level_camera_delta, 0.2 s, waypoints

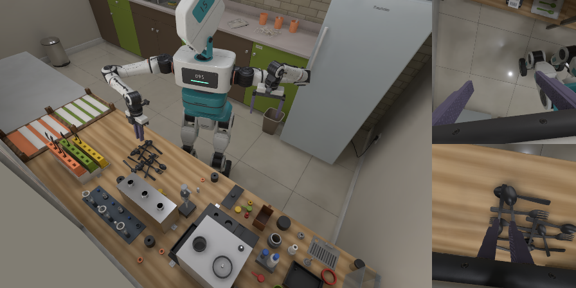R -403 916 851, -8 99 -11, 81 0 -59, 20. L 291 752 905, 0 100 0, -97 0 24, 128. Base. Camera 1016, 3 75 66, 100 -4 0

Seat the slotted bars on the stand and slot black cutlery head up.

R513524491490473505500 L500500500 B500500500
